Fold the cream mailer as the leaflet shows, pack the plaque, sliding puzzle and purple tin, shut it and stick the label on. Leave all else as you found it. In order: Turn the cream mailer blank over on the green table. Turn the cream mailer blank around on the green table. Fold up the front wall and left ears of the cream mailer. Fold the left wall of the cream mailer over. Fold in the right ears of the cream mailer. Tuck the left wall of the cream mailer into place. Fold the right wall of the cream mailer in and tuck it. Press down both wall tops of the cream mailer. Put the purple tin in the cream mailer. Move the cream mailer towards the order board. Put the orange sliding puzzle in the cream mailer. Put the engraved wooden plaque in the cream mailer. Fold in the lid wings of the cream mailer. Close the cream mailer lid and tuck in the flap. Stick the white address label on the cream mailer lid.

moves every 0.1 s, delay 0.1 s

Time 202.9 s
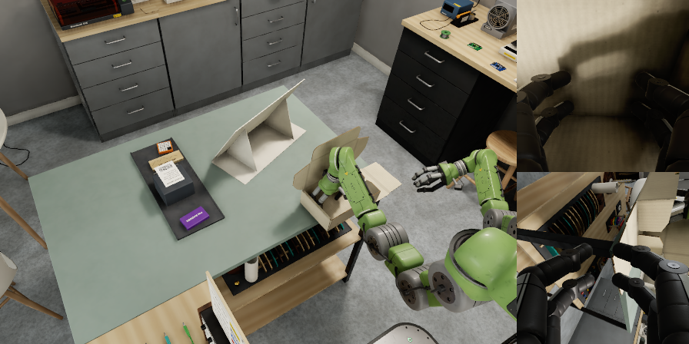C548 R661801506410541489459409494020t518482647i518518646m482518646r482482646e704769438 L567797486493599511417501445066t518541647i518459646m482460646r482541647e595745407

R463524492499501506500
R464510492499500503500
R474494496 Li500483501
R486482499500499500500t500497500i500503500m500503500r500497500
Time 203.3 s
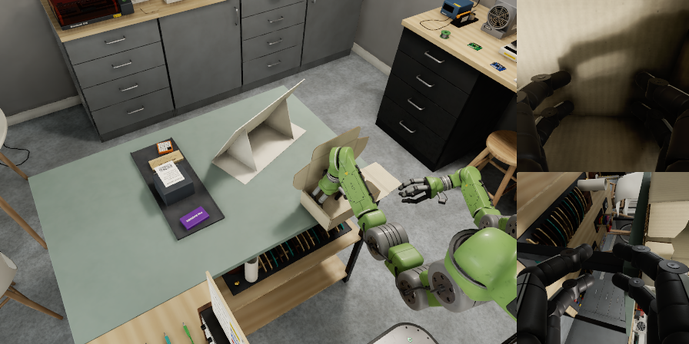C548 R649811503405531490469405497020t518482647i518518646m482518646r482482646e701773435 L567797486493599511417501445066t518541647i518459646m482460646r482541647e595745407

R493473504500497499500m500504500
R493469506500495497500
R489464507501493495500t500496500i500504500m500507501r500496500
R485461506501491494500t500498500i500502500r500497500
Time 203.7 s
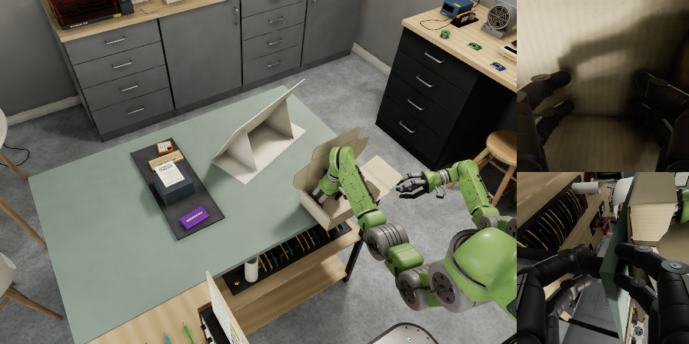C548 R645801503406532487468405495025t518480647i518520646m482519646r482480646e699771436 L567797486493599511417501445066t518541647i518459646m482460646r482541647e595745407

R479459502502490492500t500495499i500505500m500510500r500494500 Lt500505500
R473461498503490489500t500498500i500502500m500507500r500498500 Li500482501
R468465493504490487500t500494500i500506500m500511500r500494500
R465470490504490487500t500497500i500504500m500508500r500497500
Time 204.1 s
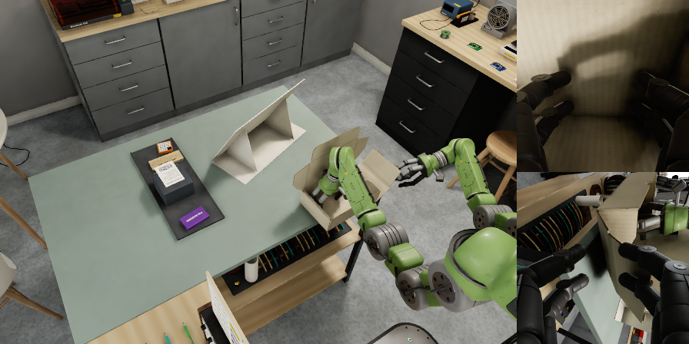C548 R637785503413544476458410488033t518475646i518524646m482526646r482475646e696766442 L567797486494599511417501445066t518541646i518460646m482460646r482541647e595745407

R462476488504491487500t500494500i500510501m500511500r500493500 Lt500505501
R463483488505493488500i500511501m500505500
R476491492503496492500i500511501 Lt500501501i500493501m500501500r500499500
R490497498i500510500m500499500 Lt500493500i500512500m500509499r500491499
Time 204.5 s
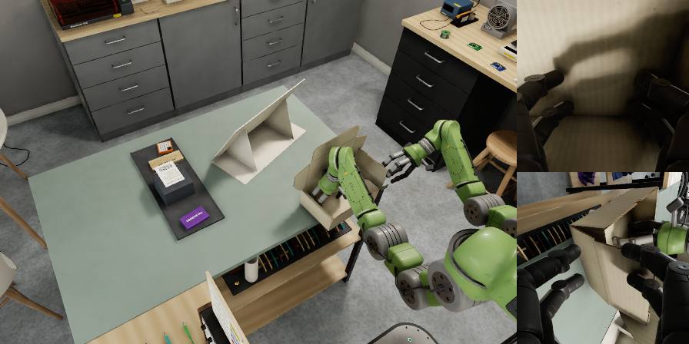C548 R623775498427561469444420476043t518470647i518528646m482536646r482469647e687759447 L567797487494599512417501444077t519544646i518450647m482460646r482541647e595745407

Rt500499500m500497500 Lt500484499i500529498m500521497r500479497
Ri500508500m500496500 Lt500474496i500543493m500532492r500468492
Ri500507501 Lm500524493r500476493
Ri500505501 Lt500484498i500527497m500505499r500495499
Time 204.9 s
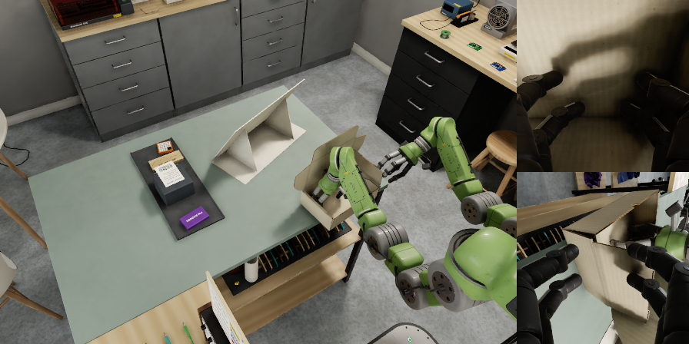C548 R622774498429563469443422474050t518468647i518533646m482534646r482468646e685758447 L567797487493599511417500444066t518539646i518457645m482478644r482522644e595745408

Lt500496501i500499502m500488504r500512504
Ri500502501 Lt500506504i500479506m500475507r500524507
Lt501514504i500473504m500475504r500525504
Ri500501501 Lt501515504i500470504m500482502r500518502
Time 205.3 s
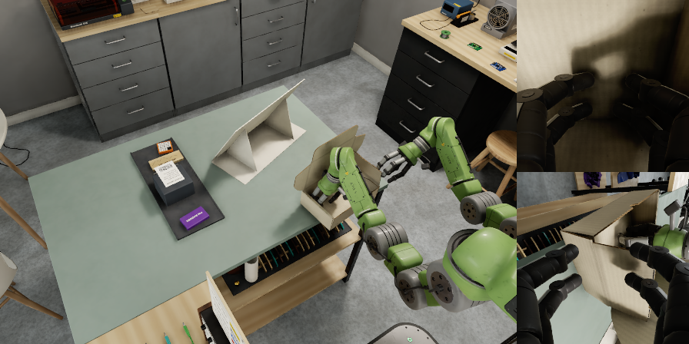C548 R621774498429563469443422474052t518468647i518536647m482532646r482468646e685758447 L566798486491599509417497444032t518531644i518483642m482477645r482523645e595745408

Ri500499500 Lt501515503i500470503
Ri500498500 Lt501514502i500471502
Lt500514502i500472502
Ri500498500 Lt500514502i500474502
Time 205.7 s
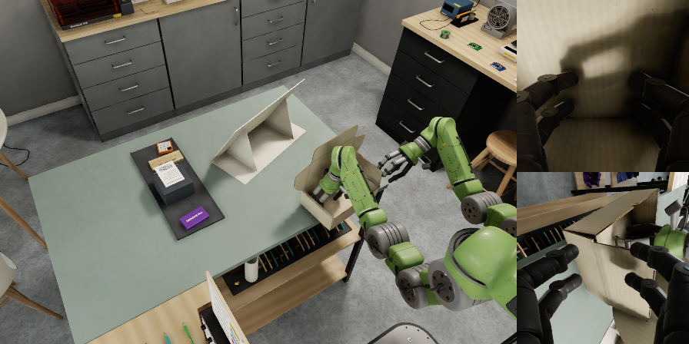C548 R622774498428563469443422475052t518468647i518535647m482532646r482468646e686758447 L567797487491599510417498444055t519537646i518466644m482460647r482540647e595745408

R499501500500496499500i500498500 Lt500515502i500477502
R500500501500489499500i500498500 L499521494t500516501i500479501
R500499504500483499500 Lt500516501
R500500507500481500500
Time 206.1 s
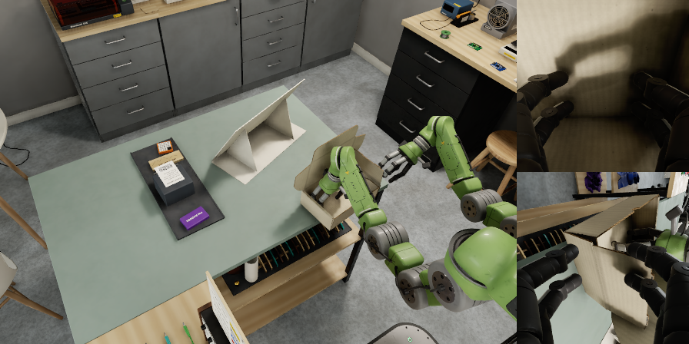C548 R622774498431563464444422471049t518468647i518533647m482532646r482468646e685756450 L567797487492599511417500444068t518539647i518456646m482459647r482541647e595745408

R497500509500484500500e489469524 Lt500513501i500486501e502512494
R492500511500491500500e490475520 Li500489501
R488500512501498499500e492487513 Lt500508500i500491501
R487502511501504499500m500501501 Lt500505500i500494501
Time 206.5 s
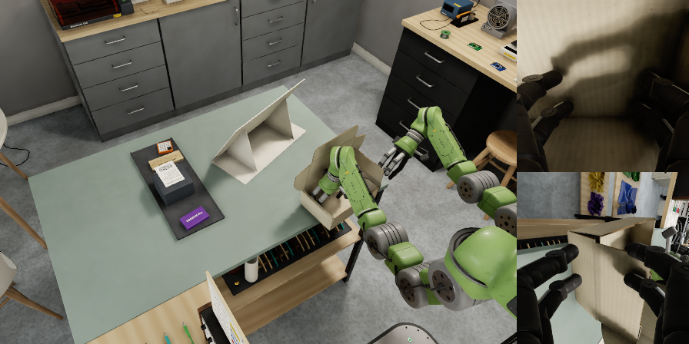C548 R622773501440562450452422460049t518468647i518533647m482531646r482468646e681745460 L567797487493599511417500444081t518547647i518450646m482459647r482541647e595745408

R490501509501505500500 Lt500503500i500496502
R494501504500503500500 Lt500502500i500498502
Rm500501500 Lt500501500i500500502
Lt500499500i500501502
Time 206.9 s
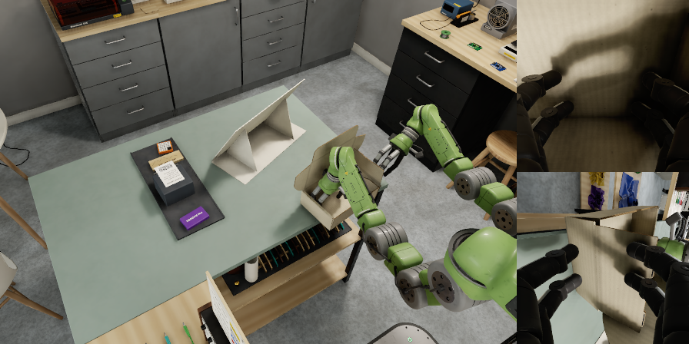C548 R618774505439563452451422461049t518468647i518532647m482532647r482468646e679745462 L567797487493599511417501444082t518548647i518450646m482459647r482541647e595746408

R499500500 Lt500498501i500503502
R495500496502504497500t500497500i500503500m500503500r500498500 Lt501496501i500505502
R488499488506512491500 Lt501495501i500507502
R482500483509512487500t500496500i500506500m500504500r500496500 Lt500494501i500509502
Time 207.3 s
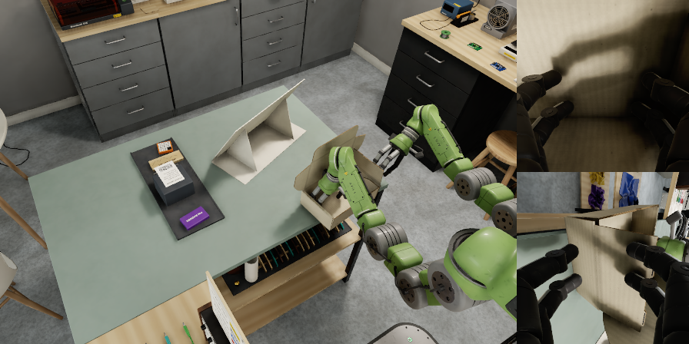C548 R618774504438564454449423462049t518467647i518532647m482533647r482467646e679745461 L567797487494599511417501444082t518547647i518450646m482459647r482541647e595746408

R480502485510505485500t500497500i500506500 Lt500493501i500510502
R480506489511498484500t500495500i500509500m500505500r500495500 Lt500491501i500512502
R483511492511495482500i500510500r500496500 Lt500490500i500514501
R487514494512495482500t500496500i500511500m500504500r500495500 Lt500489500i500516501
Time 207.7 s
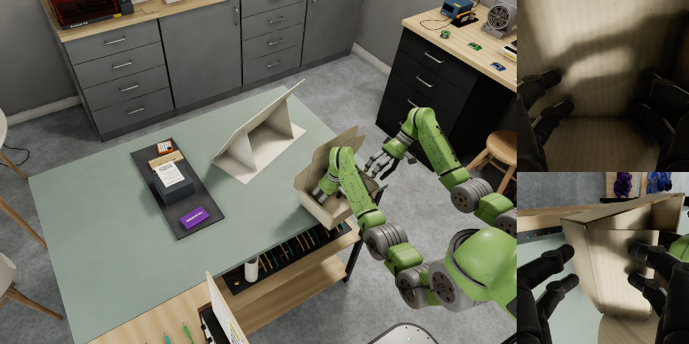C548 R611775499450581470431441457056t518463647i518534646m482537647r482464646e674749452 L567797487493599511417501444081t518547647i518450647m482459647r482541647e595746408

R490515496512495482500i500510500r500497500 Lt500488500i500518501
R492515497513496482500t500499500m500501500r500499500e481493489 Lt500487500i500520501e503511494
R493515498513497483500t500501500i500503500 Lt501486500i500522500
R495516498511497485500t500504500i500496500m500497500r500503500 Lt501485500i500524500
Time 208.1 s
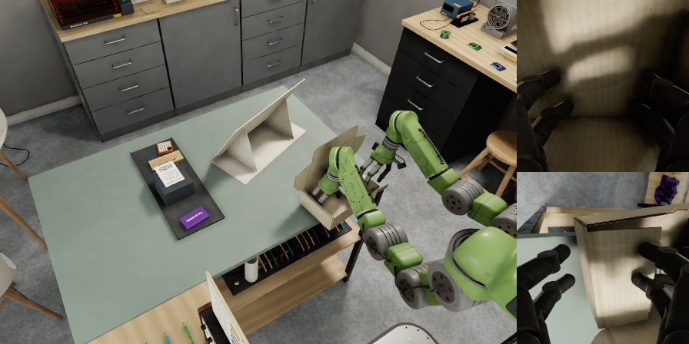C548 R608780497474595482423469445070t518459646i518545646m482540647r482460646e665746449 L567797487493599511417501444081t518547647i518450647m482459647r482541647e595746408

R496516499508497488500 Lt501485500i500525500
R496514499506498491500t500505500i500494500m500495500r500505500 Li500526499
R496514498505499493500i500495500r500504500 Li500525499
R497513499505500494500t500505500i500495500m500499500r500505500 Li500524499
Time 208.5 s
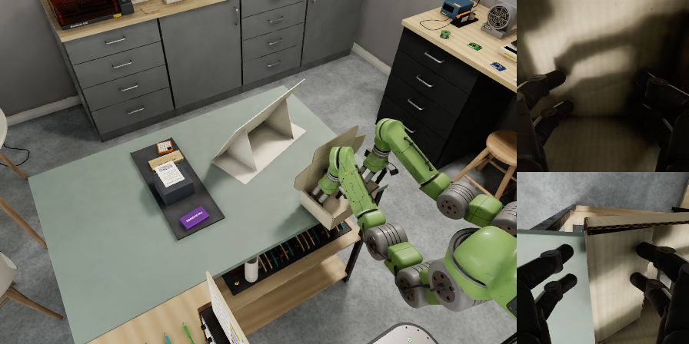C548 R607786497492599494421489440062t518463647i518541646m482538646r482462646e660747446 L567797487493599511417501444069t519540647i518455647m482459647r482541647e595746408

R498512500505500494500i500495500m500501500r500504500 Lt499491500i500521499
R498509500504500495500i500495500
R499506500t500502500i500497500m500496500r500503500 Lt499494500i500514499
Rt500505499i500492500m500490499r500508499 Lt500496500i500511500
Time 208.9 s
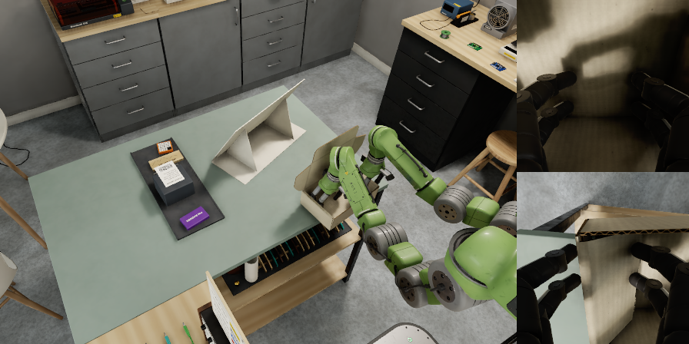C548 R606790497499600500421500439052t518468647i518536646m482537646r482467647e658749444 L567797487493599511417500444055t519537647i518466646m482459647r482541647e595746408

Rt500505499 Li500510500
Rt500506499i500492499m500490499r500508498 Lt500497500i500509500
Rt500496501i500499501m500499501r500495501 Lt499498500i500507501
Rt500495501 Lt499499500i500506501
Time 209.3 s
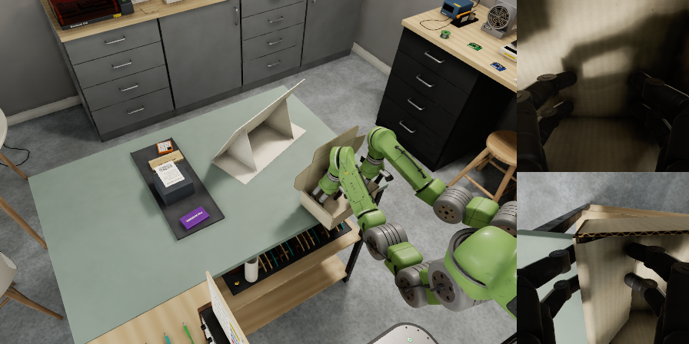C548 R606791496500600501421500439043t518473646i518531646m482531646r482474646e658749444 L567797487493599511417500444055t519537646i518466646m482459647r482541647e595746408

Rt500495501r500493501 Lt499500501i500505501
Rr500497500 Li500503502
R499503500t500501500i500499500m500499500r500501500 Lt500501501i500502502
R499505501t500507499i500490498m500490498r500510498 Lt500502501i500500502
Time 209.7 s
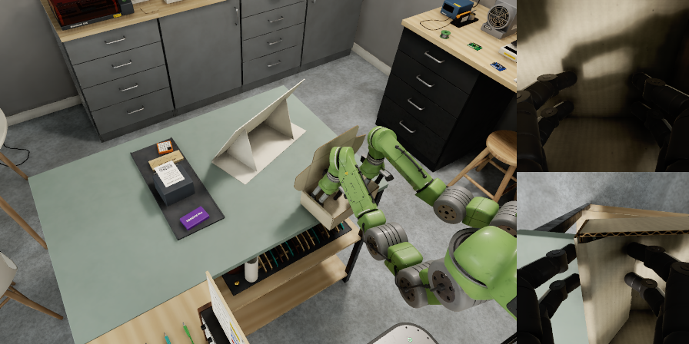C548 R606791497500600501421500439048t518468647i518532647m482532647r482468647e658749444 L567797487493599511417501444055t518537646i518466646m482459647r482541647e595746408

R500508501r500511498 L500518495t500503501i500499502
R501508502t500506499i500490498m500490498r500509498 L500508494i500498502
R502506502t500505499i500492499m500492499r500507499 L500496494t500504501i500496502
R502504502t500505499i500492499m500492499r500507499 L500487495t500505501i500495502
